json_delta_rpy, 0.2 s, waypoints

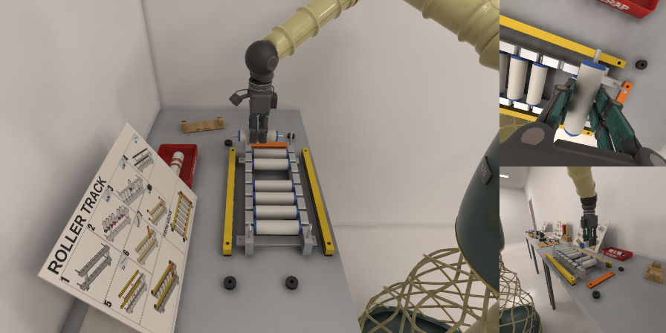R 716 -170 153, 2 0 -100, 40 -92 1, 34. Base. Camera 466 578 665, 26 -73 -63, -93 -36 2

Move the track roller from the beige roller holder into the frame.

{"arm": {"position": {"x": -44.1, "y": 28.6, "z": -5.7}, "rotation": {"roll": 0.1, "pitch": 0.7, "yaw": -1.5}, "grip": 0.00}, "base": {"forward": -0.1, "left": 0.0, "turn_left": 0.0}}
